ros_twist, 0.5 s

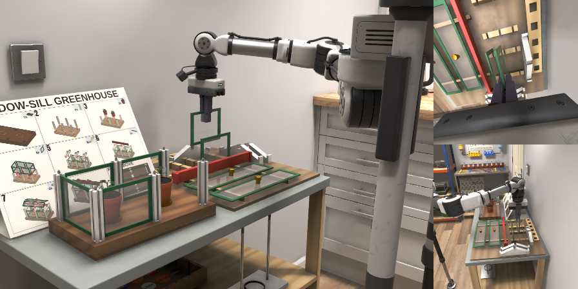R 801 -100 159, 1 0 -100, 100 0 1, 3. Base. Camera -202 957 446, 65 -72 -25, -74 -67 1

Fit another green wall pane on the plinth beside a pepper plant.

twist: {linear: {x: -0.114, y: 0.158, z: 0.117}, angular: {x: -0.01, y: 0.01, z: -0.02}}
gripper: {position: 0.000}
cmd_vel: {linear: {x: 0.000, y: 0.000}, angular: {z: 0.000}}
